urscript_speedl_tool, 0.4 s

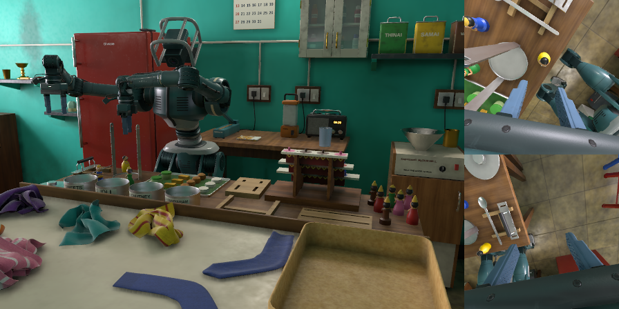R -770 204 1746, 0 100 0, -94 0 35, 75. L -460 288 1735, 0 100 0, 5 0 100, 45. Base. Camera 475, 0 22 98, 100 -1 0

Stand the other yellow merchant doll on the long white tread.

speedl(in_tool([0.000, 0.000, 0.000, 0.00, 0.00, 0.00]), a=5) # right
rq_move(82) # right
speedl(in_tool([0.000, 0.000, 0.000, 0.00, 0.00, 0.00]), a=5) # left
rq_move(151) # left
set_base([0.000, -0.037, 0.000])
